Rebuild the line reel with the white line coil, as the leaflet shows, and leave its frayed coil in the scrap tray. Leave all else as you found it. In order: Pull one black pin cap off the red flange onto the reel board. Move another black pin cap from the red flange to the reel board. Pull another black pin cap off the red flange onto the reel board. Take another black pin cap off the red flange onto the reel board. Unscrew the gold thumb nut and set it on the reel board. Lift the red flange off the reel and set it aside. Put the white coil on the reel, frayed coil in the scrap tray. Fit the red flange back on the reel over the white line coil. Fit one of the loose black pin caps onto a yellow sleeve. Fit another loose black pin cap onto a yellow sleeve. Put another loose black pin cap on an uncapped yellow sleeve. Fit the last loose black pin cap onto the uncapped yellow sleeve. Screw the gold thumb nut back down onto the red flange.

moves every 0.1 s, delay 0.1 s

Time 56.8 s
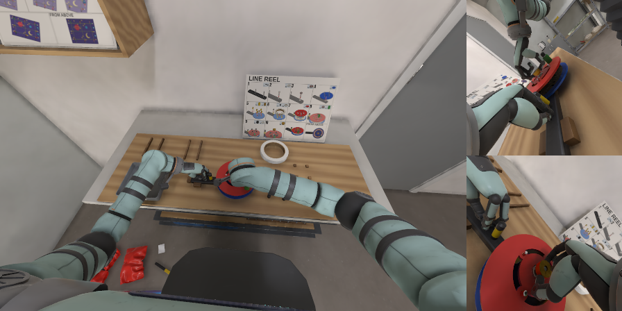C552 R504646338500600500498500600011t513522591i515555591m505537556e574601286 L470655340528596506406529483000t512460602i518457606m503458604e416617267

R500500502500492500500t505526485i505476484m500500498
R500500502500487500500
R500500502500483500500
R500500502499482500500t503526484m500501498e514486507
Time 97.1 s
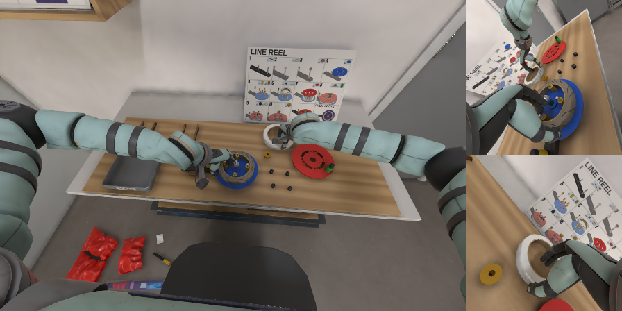C556 R548633356500600500500500600044t513511605i517568606m504567605e604569286 L491623320500600500422500437044t513489604i517432605m503432605e402556302

hold
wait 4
R501499499 L501499499
hold
hold
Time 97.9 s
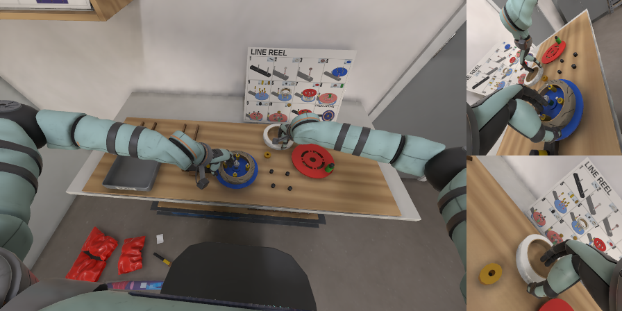C556 R548633356500600500500500600044t513511605i517568606m504567605e604569286 L492623320500600500422500437044t513489604i517432605m503432605e403556302

hold
R500507499t500505500i500495500m500495500 L500507500500501500500t500495500i500505500m500505500
R501516499 L501515500500502500500
R501516499t500505500i500495500m500495500 L501517500t500495500i500505500m500505500
R500511499t500504500i500494500m500495500 L500516499500501500500t500496500i500505500m500505500
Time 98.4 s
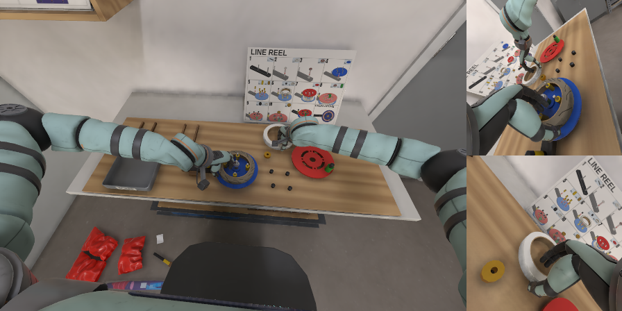C556 R549637356500600500500500600037t513514605i517564606m504564605e604572286 L492627320500600500421500438037t513486604i517436605m503436605e403558302

R500505499t500504500i500494500m500495500 L500512499t500496500i500505500m500505500
R500500499t500504500i500494500m500495500 L500509499501501500500t500496500i500505500m500505500
Rt500504500i500494500m500495500 Lt500496500i500505500m500505500
Rt500504500i500494500m500495500 Lt500496500i500505500m500505500
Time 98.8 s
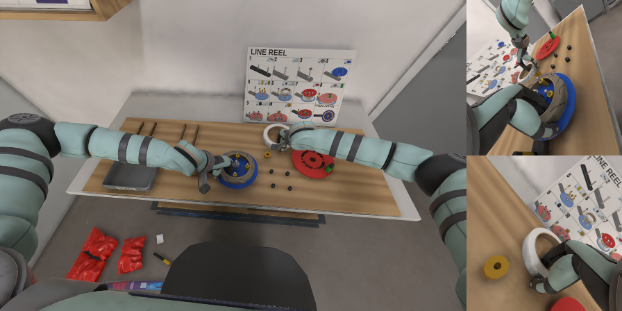C556 R549641356500600500500500600027t513519605i517558606m504558605e603574285 L492633320500600500420500439027t513481604i517441605m503441605e404563302

Rt500505500i500494500m500495500 Lt500496500i500505500m500505500
Rt500505500i500493500m500495500 L500499499t500496500i500505500m500505500
Rt500505500i500493500m500495500 Lt500496500i500505500m500505500
Rt500501500i500497499m500499500 Lt499500500i500505500m501500500
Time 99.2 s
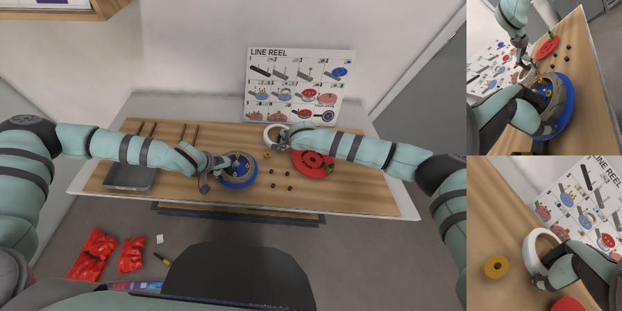C556 R549641356500600500500500600016t513524605i517551606m504553605e603574285 L492634320500600500420500440017t513477605i517447605m503447605e404563302

Rt500508498i500494498m500498499 Lt500498500i500501500m501501500
Rt501515495i500490496m500497498 Lt500491497i500504498m500503498
Rt501519493i499487495m500495497 Lt501484495i500508497m500505498
L500498499t502481494i500511496m500506498
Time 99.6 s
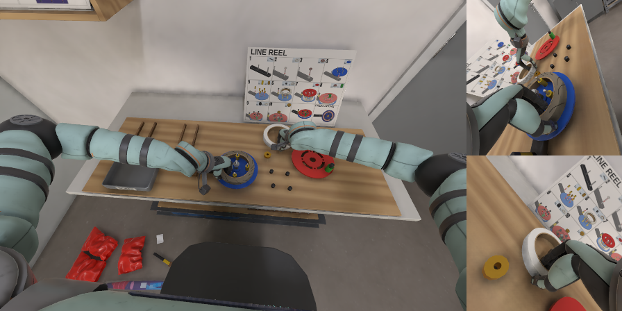C556 R549641356500600500500500600014t513525605i518550606m504551605e603574285 L492634320500600500420500440016t513477605i517449606m504448605e404563302

R500493499t501519494i499486495m500494498 L500494499m500506498
R500486499t502518494 L500488499i499511496
R500480499 L500483499m500507497
R499477499 L500479499
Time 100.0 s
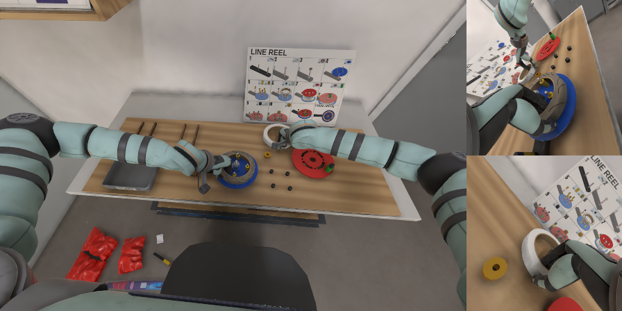C556 R549638356500600500500500600012t513526604i518550606m504551605e604572285 L492632320500600500420500440013t513475604i518450605m503448606e404562302

R500477499 L500477499
R500479499 L500477499
R500487499 L500479499
L500483499
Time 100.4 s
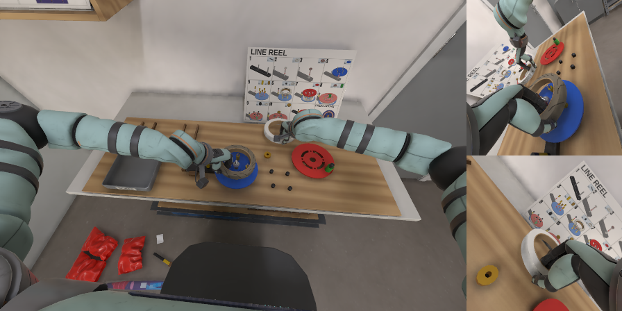C556 R549629356500600500500500600012t513526604i518550606m504551606e605568286 L492622320500600500420500440013t513475604i517449605m503448605e403555302

L500489499
hold
hold
hold
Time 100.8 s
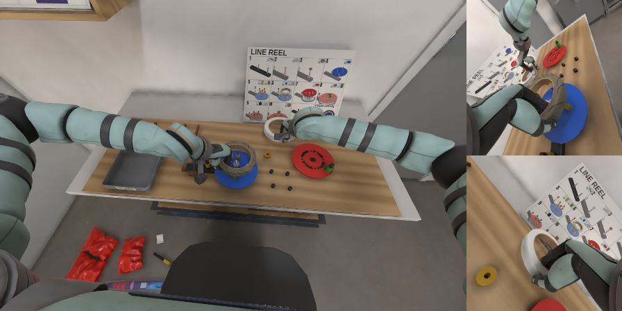C556 R549628356500600500500500600012t513526604i518550606m504551606e605567286 L492618320500600500420500440013t513475604i517449605m503448605e402552302

hold
R500492499 L495493499501495499500e497495498
R500485499 L488488499502489498500
R499479497 L476492499502485498500
R496477494500499500500 L466498499503481498500
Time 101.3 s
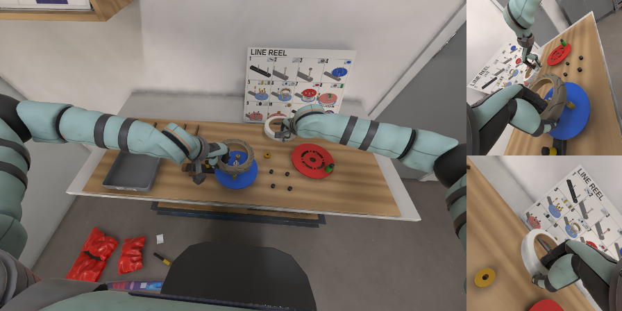C556 R549625356500600500500500600012t513526604i518550606m504551606e606566286 L489616320501600501426502433013t513475604i517449605m503448605e400550301

R489480489500495500500e502488502 L464500500504480498500
R483486483500491500500 L466500500503480498500t500484495
R480492480500490500500 L466501501502479499500
R480495478500489500500 L466501503501479500500
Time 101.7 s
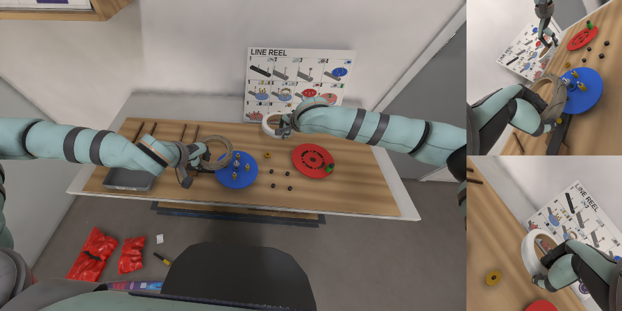C556 R544617351500600500492500600012t513526604i518550606m504551606e608561286 L474616321504600506449507414013t513475604i517450605m503448605e390552292

R479497477499489500500 L466501503500479500500
R479498477499489500500 L466501503500478500500
R478498477500489500500t503518494i499486494m500493497 L465501503500478501500e491494489
R478497477500489501500 L465501502500479501500
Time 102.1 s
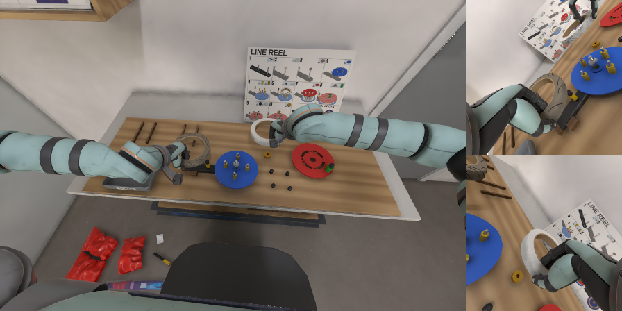C556 R535616342501600500476501597012t513526604i518550606m504551606e607561287 L459617323502600508480508402013t512475604i517450605m503448605e383551284

R479497477499489501500 L465501501500479501500
R479498477499490500500 L466501499500479501500
R479498478500490500500 L466501497500479501500
R480497478500489500500 L465501495500478501500
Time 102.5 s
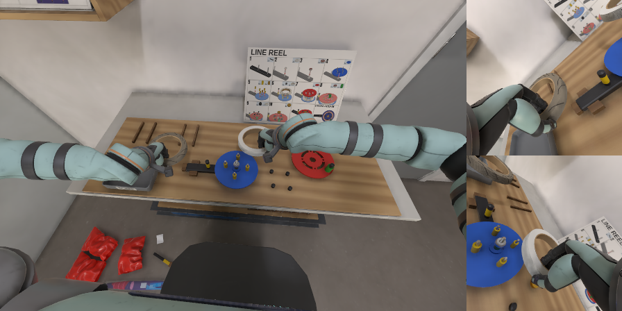C556 R525616332500600499460501592012t513525604i518549606m503551605e605562288 L443618323499600508512508401013t512475604i517450605m503448605e379549279

R482497479500490500500 L465501494500478501500
R483498481499492501500 L466501494500479501500
R484499483499493501500 L467503494500479500500
R487500485500494500500 L470507495500480500500
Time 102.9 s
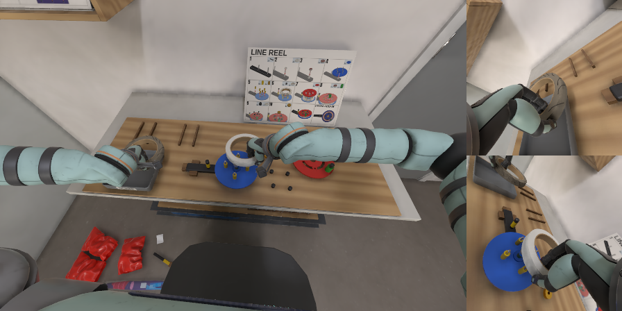C556 R516616323500600499447501585012t513525604i518549606m503551605e602564290 L427619322497600507544508410013t512475604i517450605m503448605e375546273

R491504489500495500500 L479515496500487501500e501505501
R494507493500496500500 L489521497500494501500e503511505
R497508496500497501500 L496520499e503514505
R500507498500499501500 L499516499e503511505
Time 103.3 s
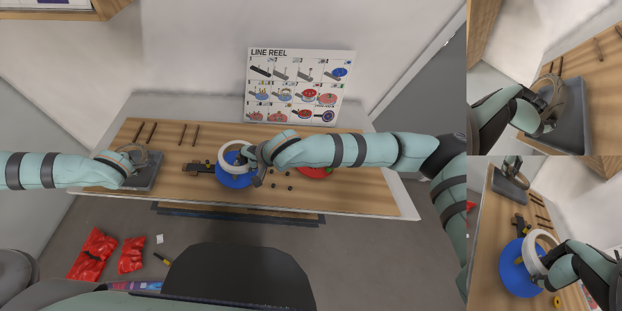C556 R512618319501600499440502580012t513525604i518549606m503551605e599566291 L417626320495600506561508421013t512475604i517450605m503448605e375548272

R502503499 L501508498
hold
R501499498
L501498499
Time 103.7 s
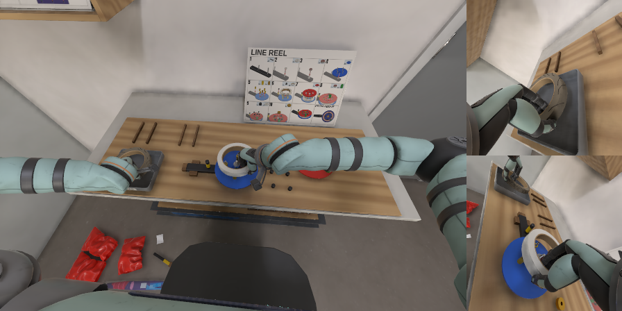C556 R511621318500600498439502580012t513525604i518549606m503551605e599568290 L417631320495600506562508422013t512475604i517450605m503448605e375551272

hold
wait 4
R501498499
L501497499
hold
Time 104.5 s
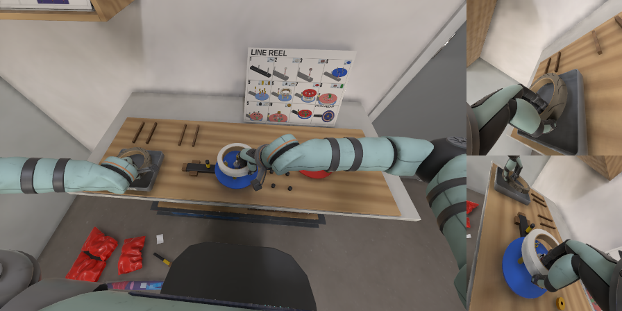C556 R512621318500600498439502580012t513525604i518549606m503551605e599568290 L417631320495600506562508422013t512475604i517450605m503448605e375551273

L501498499
Lt502484495m501508497
R501499499
R498502498500503499500 L500499499500499501500
R496506498499505497500 L499501499
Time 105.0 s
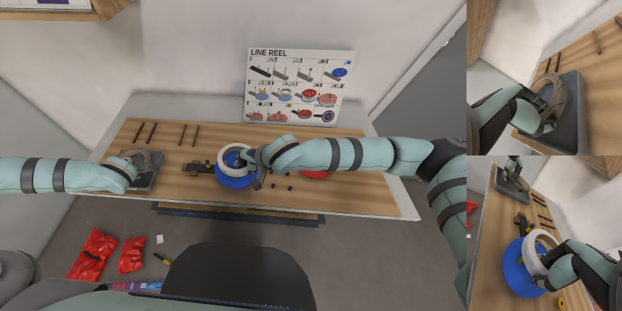C556 R512621318500600498439502580012t513525604i518549606m503551605e599568290 L417631320495600506562508422013t513475604i517450605m504448606e375551273

R497508499 L499502499
R499508498500501500500 L499502498
R501507498 L499502498501500501500
R501505499 L499502499
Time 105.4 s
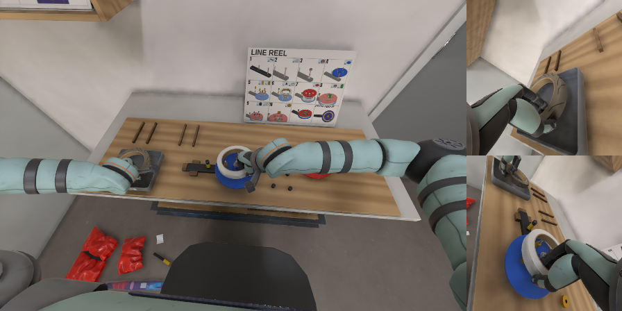C556 R510625318503600497443504582012t513525604i518549606m503551605e596571291 L416633320494600506562508422013t513475604i517450605m504448606e376552273

R501503498 L500502499
R502501497 L500503499
R502499497 L500503499
R502499497 L501502499
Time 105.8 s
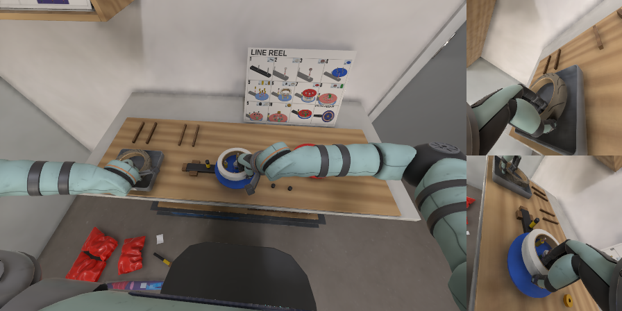C556 R511627318503600497443504582012t513525604i518549606m503551605e596572291 L416635320494600506562509422013t513475604i517450605m504448606e376553273

R502501498501500500500 L501502499
R501503498502500501500e501502499 L501502499
R501505498503500502500 L501503498
R501506499504500503500 L501503498
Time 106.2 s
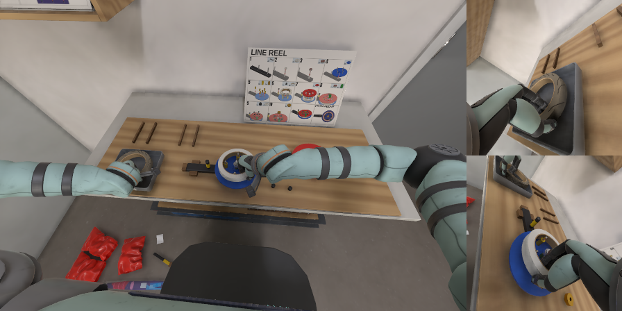C556 R511628317502600498443502582012t513525604i518549606m503551605e597573290 L416636320494600507562509422013t513475604i517450605m504448606e376554273

R501506499504500503500t501517494m501493496 L501502499
R501506499504500502500 L501502499
R500506499503500502500 L500502499
R500505499502500502500 L500502499
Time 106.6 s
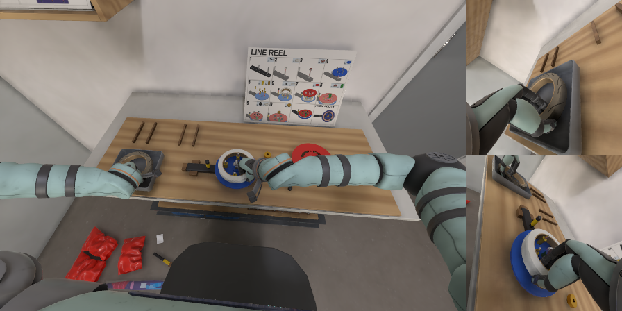C556 R511631317499600504443496582012t513525604i518549606m504551605e598577287 L416639320494600506562509422013t513475604i517450605m504448606e376556274

R501503499502500502500 L501501499
R501502499502500502500 L501500499
hold
R501499499501500500500
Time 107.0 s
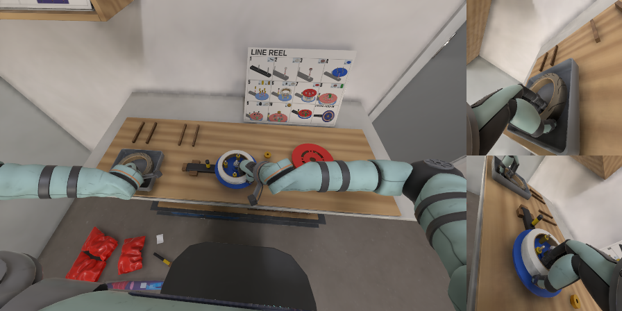C556 R511634317496600507444492582012t513525604i518549606m504551605e599580286 L416640320494600507562509422013t513475604i517450605m504448606e376556274

hold
hold
Rt501514496i499490496m500495498 Lt501488496i500509497m500506497
R501498499500499500500t500505499i500496499m500498499 L500500499500499500500t500496499i500503499m500502499
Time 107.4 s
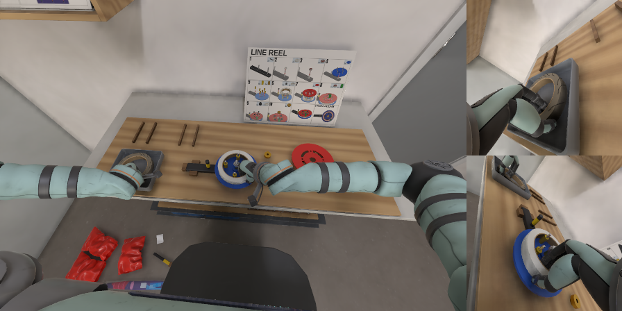C556 R511634317496600507444492582012t513525604i518549606m504551605e599580285 L416640320494600507562509422013t513475604i517450605m504448606e376557274

Rt500499500i500501500m500501500 Lt500501500i500499500m500499500
R500498499t500499500i500501500m500501500 L501498499t500501500i500498500m500499500
R500493499t500498500i500502500m500502500 L501493499t500502500i500498500m500498500
R500487499500501500500t500498500i500502500m500502500 L500488499500501500500t500502500i500498500m500498500
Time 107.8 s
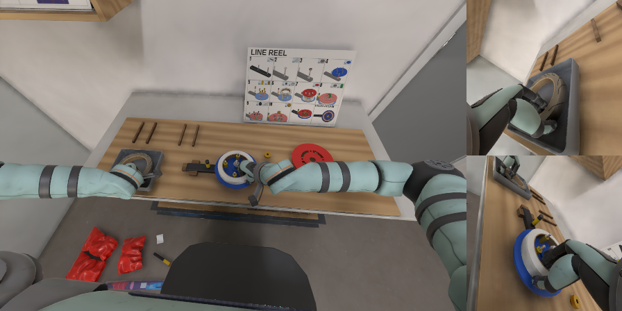C556 R511634317496600507443492582016t513523605i518551606m504552605e599580286 L416640320494600506563509423017t513477604i518448606m504447606e376557274

R501482499t500495500i500507500m500505500 L500483499t500505500i500493500m500493500
R501479498500501500500t500490500i500513499m500511500 L501476499500501500500t500510500i500488500m500489500
R501476499500503501500t500486500i500517499m499515500 L504460500500504499500t500515500i500484500m500485500
R504473500499505502500t500483500i500518499m499518500 L511449501500506498500t500518500i500483500m500483499
